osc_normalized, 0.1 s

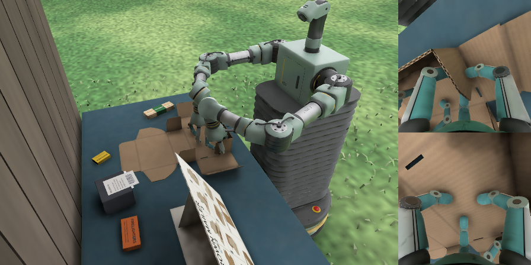R 539 -16 6, 1 1 -100, -49 87 0, 52, tips 0 -33 135, 29 17 135, -31 16 136. L 498 122 25, -21 0 -98, 1 100 0, 1, tips 0 10 132, 6 -5 132, -6 -5 131. Base. Camera 866 1004 853, -24 -76 -61, -95 32 -3

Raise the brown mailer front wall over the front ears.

[0.000, -0.002, 0.013, 0.000, 0.000, 0.000, 0.21, 0.000, 0.000, 0.000, 0.000, 0.000, 0.000, 0.000, 0.000, 0.000, 0.000, 0.000, 0.000, 0.000, 0.000, 0.000, 1.00, 0.000, -0.006, -0.006, -0.009, 0.003, -0.006, 0.007, 0.004, -0.005, 0.000, 0.000, 0.000]
